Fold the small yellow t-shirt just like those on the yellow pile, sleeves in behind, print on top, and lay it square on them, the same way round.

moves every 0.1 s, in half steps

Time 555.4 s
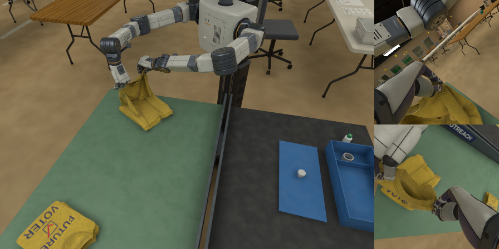C545 R411688506457587523568548445000t515543624i522554627m504541622r487547622l473549610e433643582 L439688541462588530568548445000t515461625i523449626m508448626r488453622l472451609e536631469

R476492518 L476492518
R478496516 L478492514
R482496514 L480496514
R484498512498500498500 L484496512
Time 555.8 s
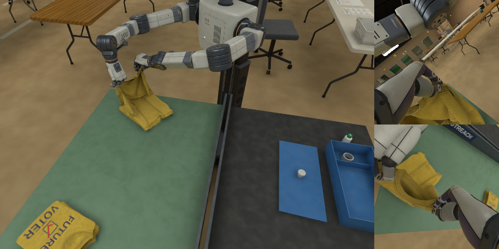C545 R406687509457587524568548445000t515543624i522554627m504541622r487547622l473549610e432642584 L434687545463588530568547444000t515461625i523449626m508448626r488453622l472451609e531629472

R486498510 L486498510e486490512
R488500508 L488498508
R492498504 L492500506
hold
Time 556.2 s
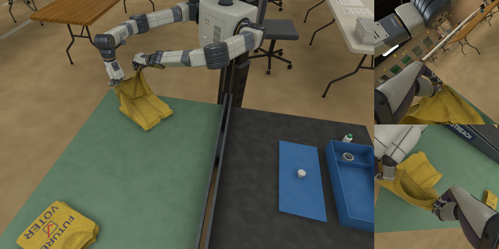C545 R404686511458588523569547444000t515543624i522554627m504541622r487547622l473549610e431642586 L432687546463588530568547444000t515461625i523449626m508448626r488453622l472451609e529628474

hold
R502500500
hold
hold
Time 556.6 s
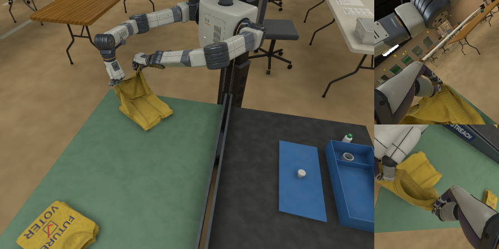C545 R404686511458588523569547444000t515543624i522554627m504541622r487547622l473549610e431642586 L432687546463588530568547445000t515461625i523449626m508448626r488453622l472451609e529628475

hold
hold
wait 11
R496500502e498490502 L496498502
R494498504e498492504 L494498504
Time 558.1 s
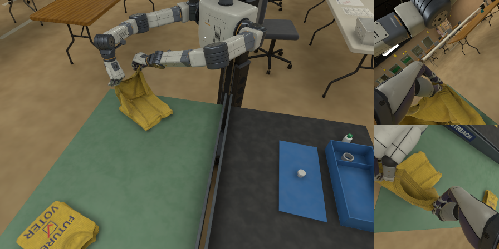C545 R404686511458588523569547444000t515543624i522554627m504541622r487547622l473549610e431641586 L431687546463588530568547445000t515461625i523449626m508448626r488453622l472451609e529628475

R490496506 L490496506
R490496506 L490496506
R488496506 L488496506
R486494506 L486496506
